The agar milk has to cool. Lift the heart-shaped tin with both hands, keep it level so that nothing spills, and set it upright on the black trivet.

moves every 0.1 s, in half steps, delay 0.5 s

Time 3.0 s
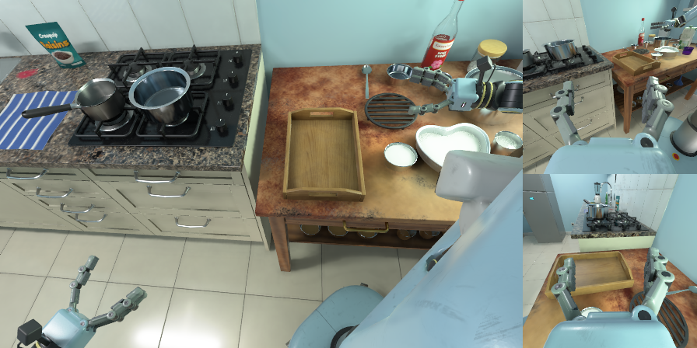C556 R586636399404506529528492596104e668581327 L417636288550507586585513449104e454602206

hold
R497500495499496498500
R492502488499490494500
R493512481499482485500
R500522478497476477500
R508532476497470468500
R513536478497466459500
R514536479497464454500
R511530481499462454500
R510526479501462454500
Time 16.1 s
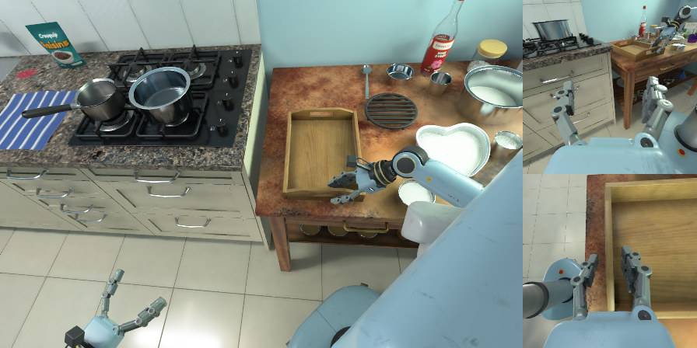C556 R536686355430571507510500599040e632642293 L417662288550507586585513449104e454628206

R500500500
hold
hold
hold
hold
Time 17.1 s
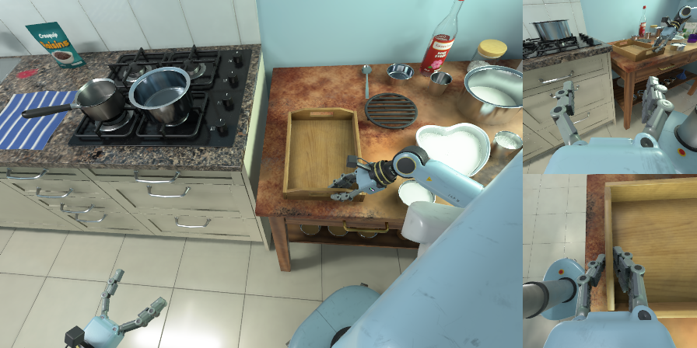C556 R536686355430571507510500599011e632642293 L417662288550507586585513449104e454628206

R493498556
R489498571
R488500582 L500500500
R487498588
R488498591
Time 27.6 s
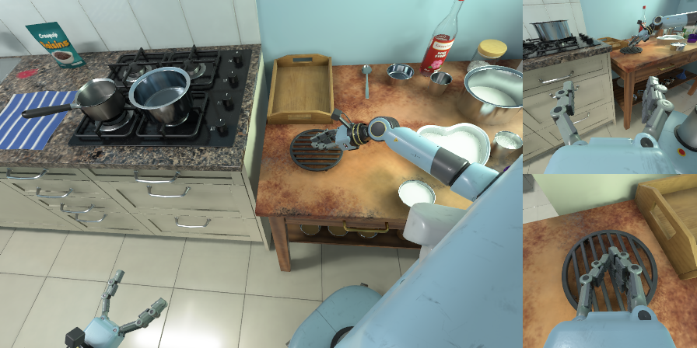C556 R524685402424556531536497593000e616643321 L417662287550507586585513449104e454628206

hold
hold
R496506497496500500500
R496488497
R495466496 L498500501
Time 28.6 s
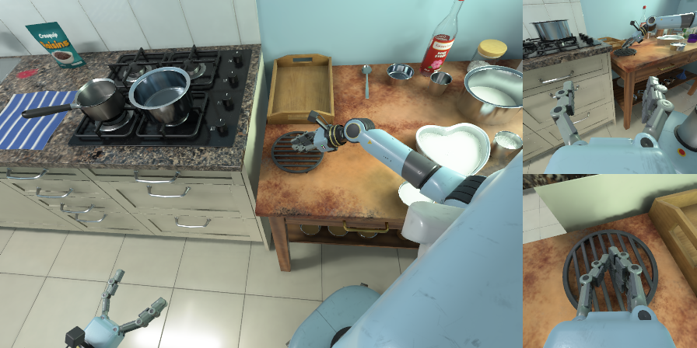C556 R510685401424558530536499593000e602645321 L417662288550507586585513449104e454628206

R627504511490470476500
R629500510488468477500
R629496510486468478500 L500500500
R629494510484470481500
R626492514483474484500
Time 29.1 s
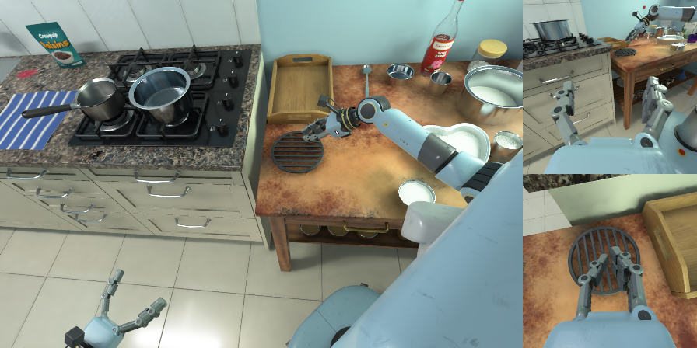C556 R523675403427565521527498596011e614641328 L417662288550507586585513449104e454628206

R626490518482480487500
R626492523482486491500
R625496526481490494500
R625498526482496496500
R625498524483500497500
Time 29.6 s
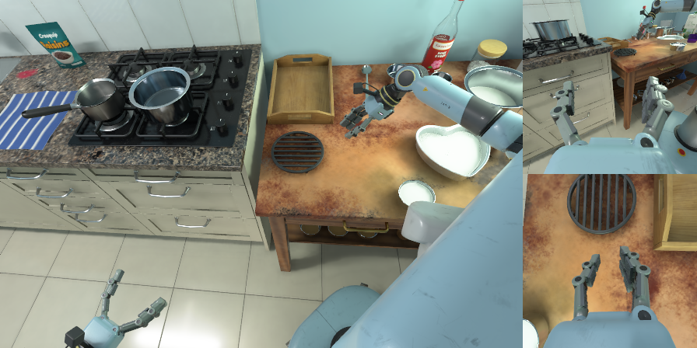C556 R555675405440580496501506600034e636627342 L417662288550507586585513449104e454628206

R625496519484506499500
R622496514485508501500
R611502506487510500500
R592510500491510500500
R561518496496508500500
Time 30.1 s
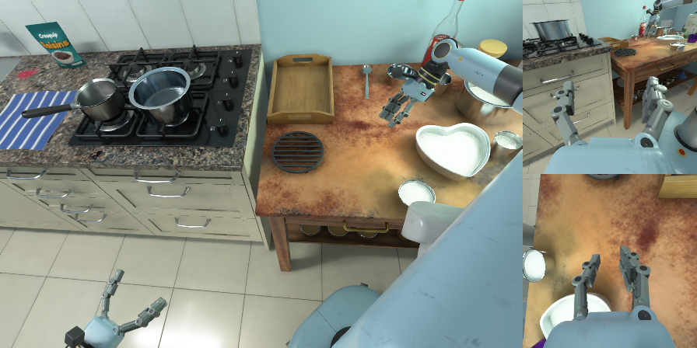C556 R588674411447581476490522597034e645614351 L417662288550507586585513449104e454628206

R532518493497504499500
R512512494
hold
hold
hold
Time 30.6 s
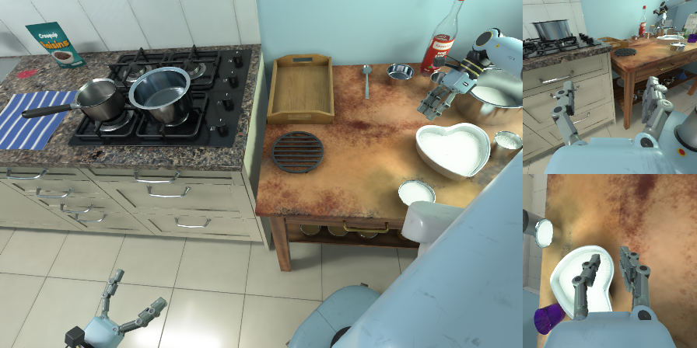C556 R617674414444577470496534594034e647607355 L417662288550507586585513449104e454628206

R498514496
R495526494
R491534491
R493534490
R492532488
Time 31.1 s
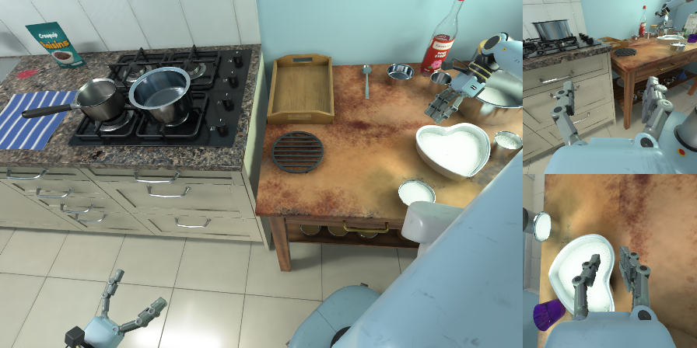C556 R621677413444577470498535593034e646607356 L417662288550507586585513449104e454628206

R494528492
R497518495
R499506498
hold
R500500500500500500486
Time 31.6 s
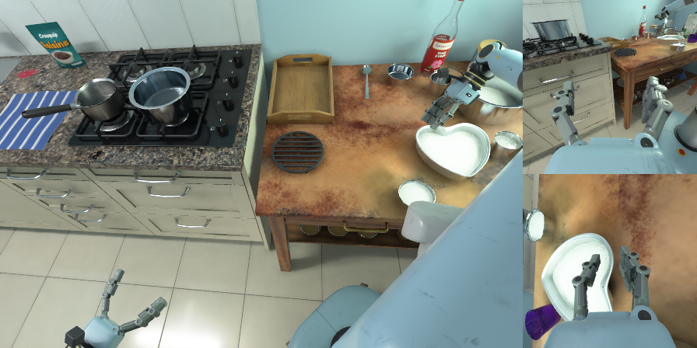C556 R620683411444577470498536593034e643610355 L417662288550507586585513449104e454628206

hold
hold
hold
R502498499500500500493
hold
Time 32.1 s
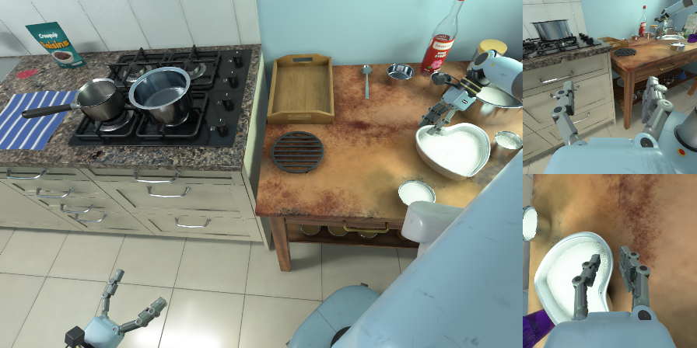C556 R619687410444577470498535593034e642611355 L417662288550507586585513449104e454628206

hold
hold
hold
hold
R499500498500500500496
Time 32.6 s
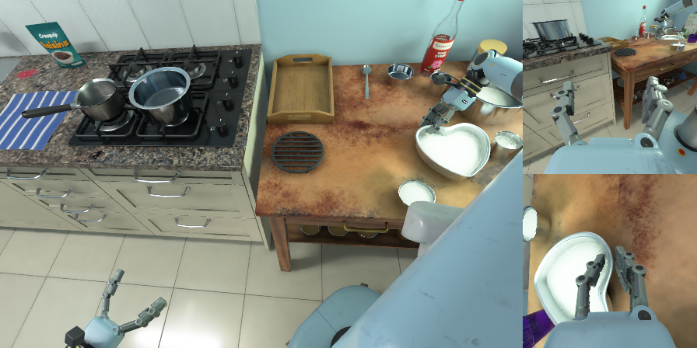C556 R619687410444577470498536593014e641611355 L417662288550507586585513449104e454628206

hold
hold
hold
R501498502500500500497
hold
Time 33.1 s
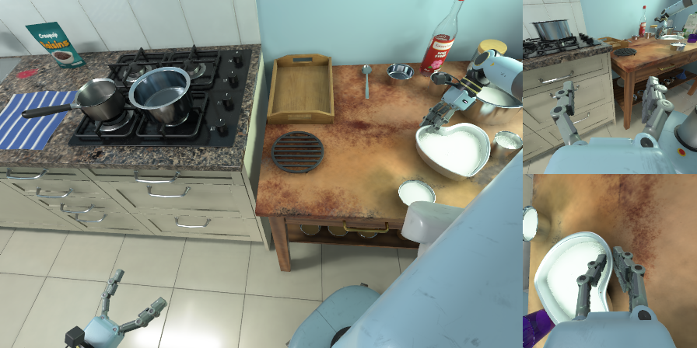C556 R619687410444577470498536593013e641611355 L417662288550507586585513449104e454628206

hold
hold
hold
hold
hold
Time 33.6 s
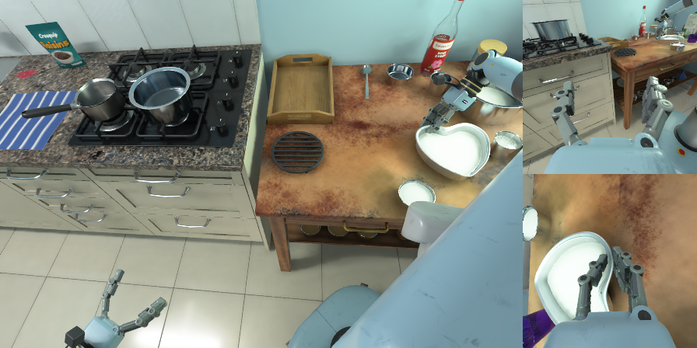C556 R619687410444577469498536593008e642611355 L417662288550507586585513449104e454628206

hold
hold
hold
R496498500
R489498501
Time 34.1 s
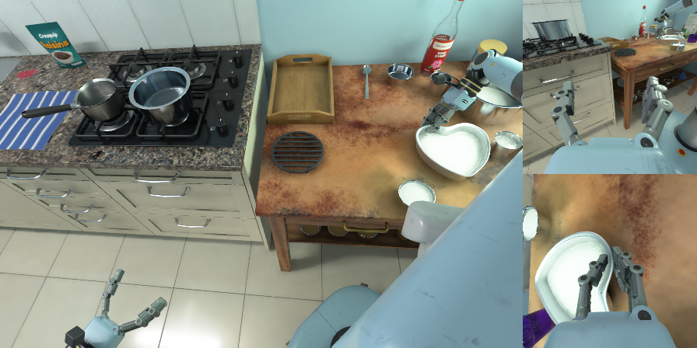C556 R619687410444577469498536593007e641611356 L417662288550507586585513449104e454628206

R480498501501498502500
R471498501501496502500
R459498503500496500500
R450498503500496500500
R444498504501494502500
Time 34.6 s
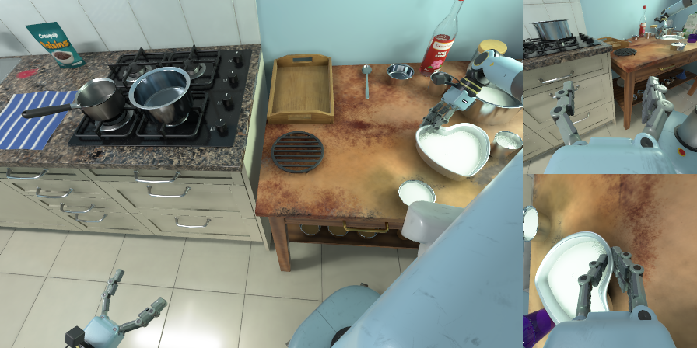C556 R618687410444577469498536593007e641611355 L417662288550507586585513449104e454628206

R438498502501492502500
R437498503500492500500
R437500503500494500500
R437498503501494502500
R434498502501494502500
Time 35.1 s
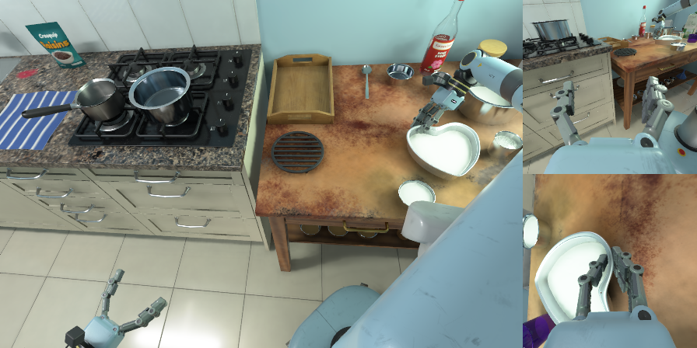C556 R610687411445577467494536593007e638614356 L417662288550507586585513449104e454628206

R434498502501494502500
R434498502501494502500
R435498500500494500500
R436498497500492500500
R436498493500492500500
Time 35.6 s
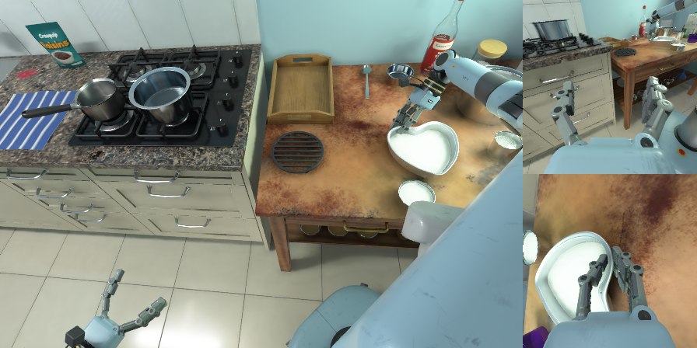C556 R594687411448577463487536592007e629617358 L417662288550507586585513449104e454628206

R436498490499494503500
R438498485499494503500
R439498482498492501500
R441498476500492500500
R442498471500492500500
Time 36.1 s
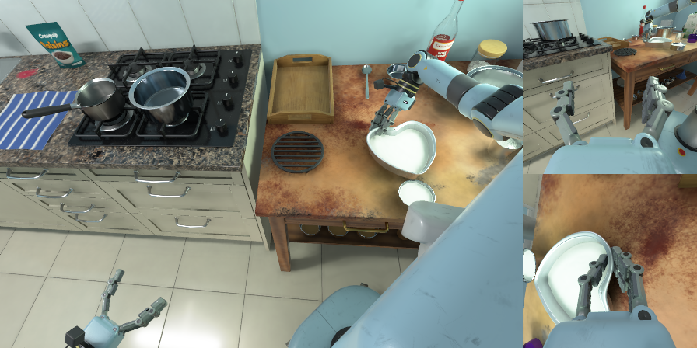C556 R577687412451577459480535591007e618620360 L417662288550507586585513449104e454628206

R446498465498492501500
R448498459499492503500
R452498455499492503500
R457498452498492501500
R461496450498492501500
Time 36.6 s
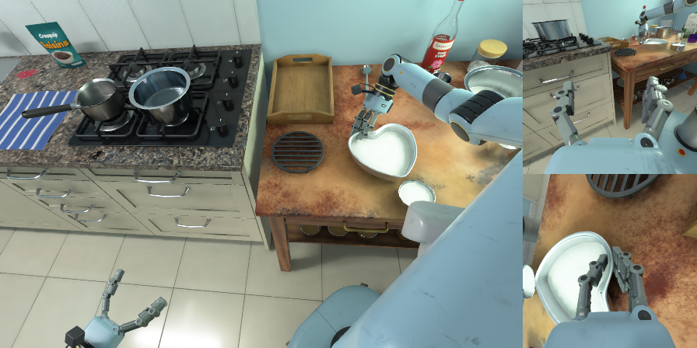C556 R561687408455577455472535589007e608622359 L417662288550507586585513449104e454628206

R465498448498492501500
R465498446498494501500
R465498446498492501500
R464498447499492503500
R459498451499492503500
